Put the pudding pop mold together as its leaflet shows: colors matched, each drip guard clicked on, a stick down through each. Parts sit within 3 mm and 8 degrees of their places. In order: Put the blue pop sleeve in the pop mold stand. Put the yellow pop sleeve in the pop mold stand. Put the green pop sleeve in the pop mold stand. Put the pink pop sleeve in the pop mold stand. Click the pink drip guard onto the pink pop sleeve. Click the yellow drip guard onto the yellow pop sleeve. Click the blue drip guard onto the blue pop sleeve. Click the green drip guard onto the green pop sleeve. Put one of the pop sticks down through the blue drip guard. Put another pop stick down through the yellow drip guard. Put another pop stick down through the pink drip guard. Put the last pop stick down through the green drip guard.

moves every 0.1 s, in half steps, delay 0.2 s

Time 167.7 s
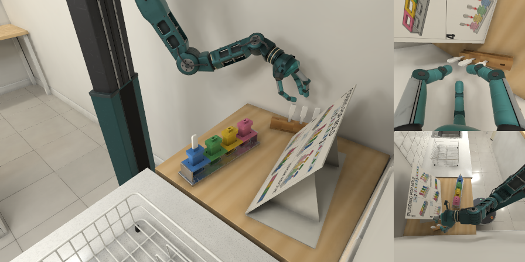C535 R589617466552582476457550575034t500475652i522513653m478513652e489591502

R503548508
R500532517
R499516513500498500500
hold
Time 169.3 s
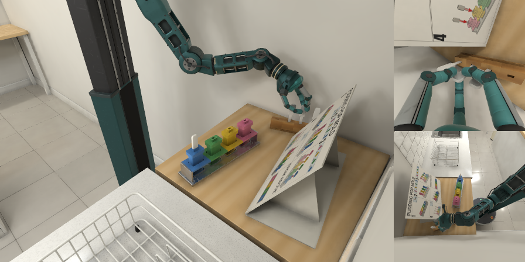C535 R592628466552582476456549575011t500486653i511507653m487508654e489591503

Rt500509495i488493492m514492492
Rt500510495i487492492m515491491
hold
hold
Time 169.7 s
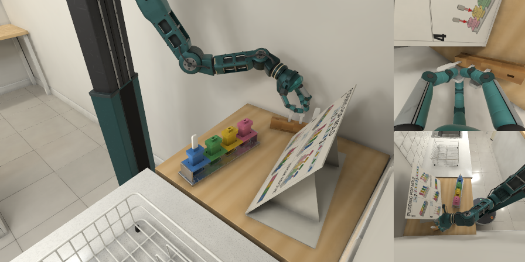C535 R592628466552582476456549575006t500490651i508504651m487508653e489591503

R500478500
R500456500
R500438500503502498500
R497436499513506494500
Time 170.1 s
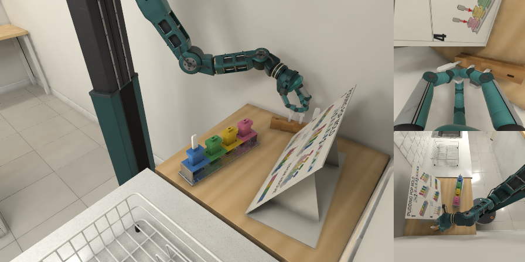C535 R592625466552582476456549575005t500491651i507504651m487508653e489591503

R491446494533516480500
R483462490554528468500
R474476486566534462500
R470482484570536460500
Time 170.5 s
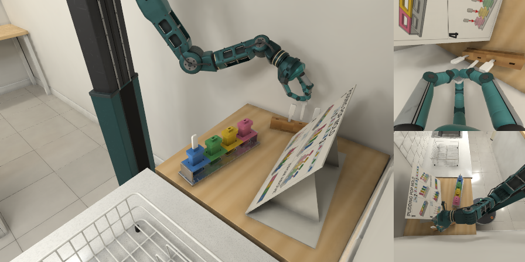C535 R591614466558580485466541585005t500491651i507504651m487508653e488591501

R467486484567538459500
R464488483565540461500
R464490486565540461500
R465490485565540461500
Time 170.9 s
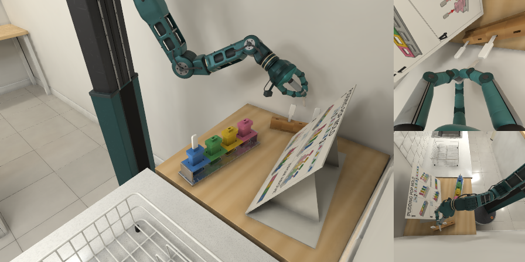C535 R586610463578563502498500600005t500491651i507504651m487508653e480595498

R467490486565542461500
R467490486565542463500
R465490488563544464500
R467490486564546466500
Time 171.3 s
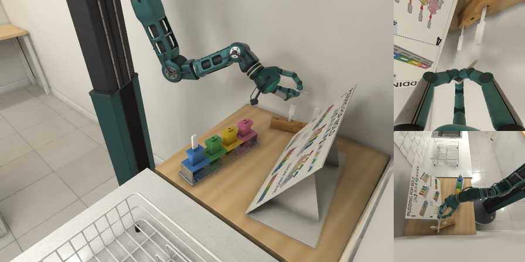C535 R580607460591541501517458589005t500491651i507504651m487508653e472598499

R468490488564546466500
R468488488564546466500
R466488489564546466500
R467486486564546466500
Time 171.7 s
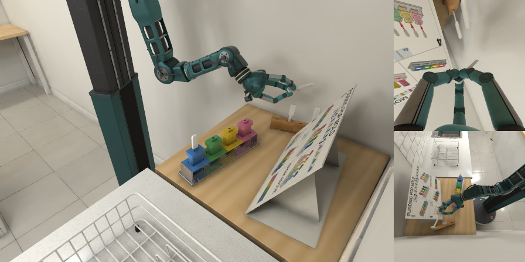C535 R572604457597518481525416548005t500491651i507504651m487508653e463600502

R467486486565548468500
R467486486566548472500
R468486488569548473500
R469488487567546474500
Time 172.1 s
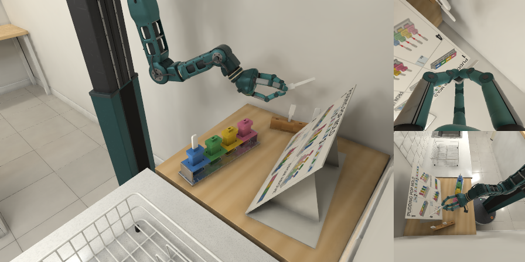C535 R565601454589510455511401498005t500491651i507504651m487508653e459601504

R467488486567546474500
R464488483568548476500
R464488483569546477500
R463492481570546479500
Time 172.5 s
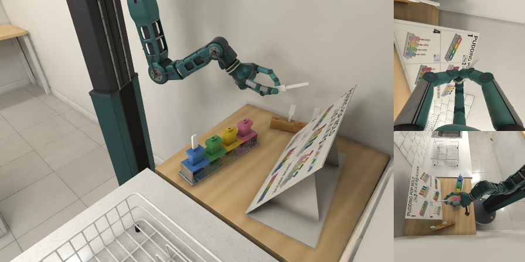C535 R557599451573522435484413453005t500491651i507504651m487508653e459601504

R463494481571544481500
R462496480573544482500
R461496478575542483500
R460498477576540484500
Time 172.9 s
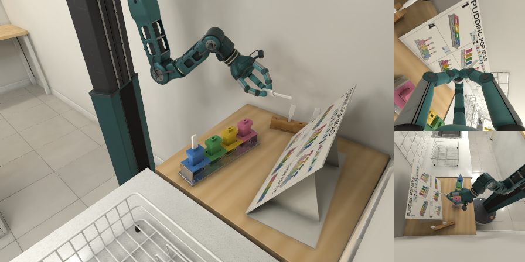C535 R549598447556547432454449427005t500491651i507504651m487508653e463600500

R460496477576538487500
R459496475577538489500
R457498476579536492500
R456500474580532494500
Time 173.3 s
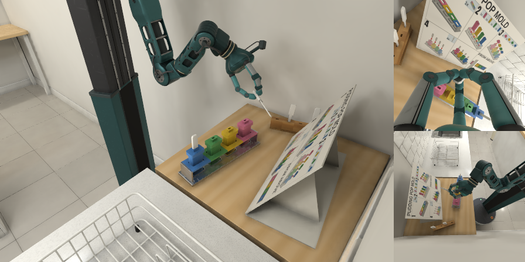C535 R541598443546574450430496429005t500491651i507504651m487508653e466598491

R455500473580528494500
R453500474582526495500
R453500474581524498500
R455500473579520499500
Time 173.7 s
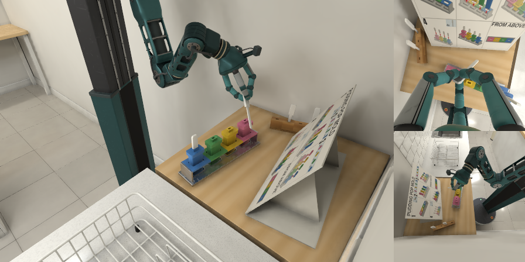C535 R532598439543590489417534455005t500491651i507504651m487508653e465594479

R461500478566516501500
R469500483552510501500
R484500491528504503500
hold
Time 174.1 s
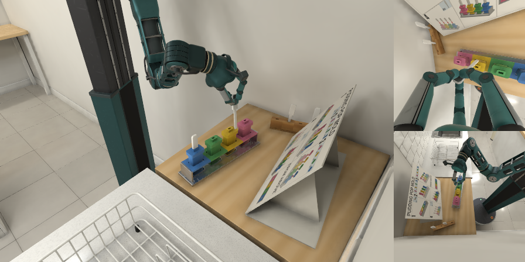C535 R523598435544585529414549489005t500491651i507504651m487508653e462591469

R501500502
hold
R500500500500502500500
hold
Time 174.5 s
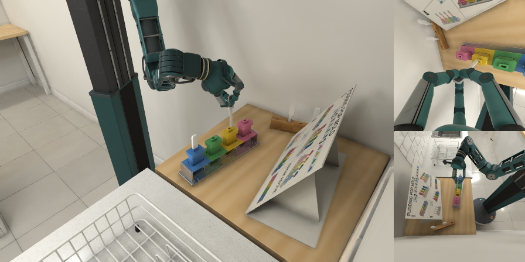C535 R521598434544582536413549494005t500491651i507504651m487508653e462590468

R499502503501498502500
R500508507502496503500
R503510508504494502500
R502510506505494504500
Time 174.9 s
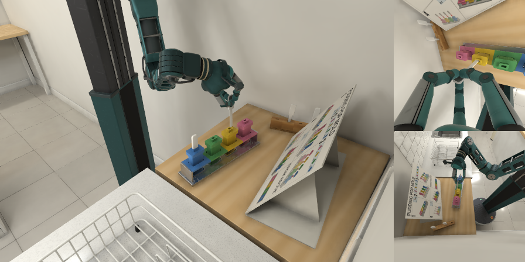C535 R521598435543582537413549494005t500491651i507504651m487508653e462590468

R501508504
R499510503501498502500
R498512501
R500510500
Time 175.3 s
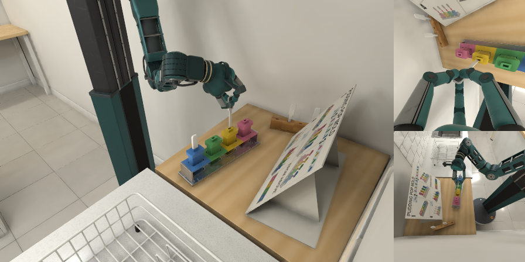C535 R522600436540582540412547492005t500491651i507504651m487508653e462590468

R500510500
R500512500
R500510500
R500506500
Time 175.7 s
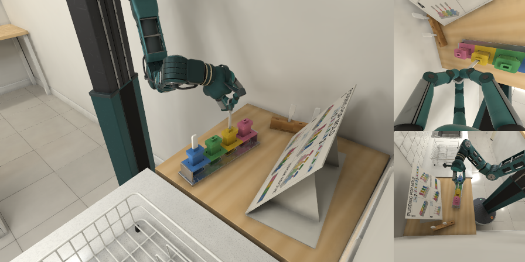C535 R521603436540582540412547492005t500491651i507504651m487508653e462590468

hold
hold
hold
R500514500
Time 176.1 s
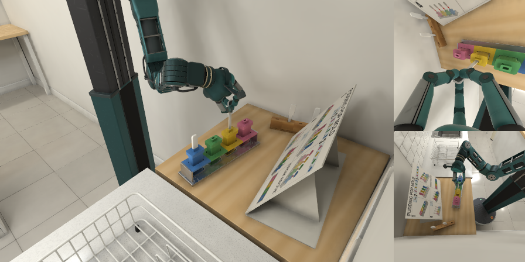C535 R521604436540582540412547492005t500491651i507504651m487508653e462590469

R500530500
R500544500
R500548500
R500546500
R500542500
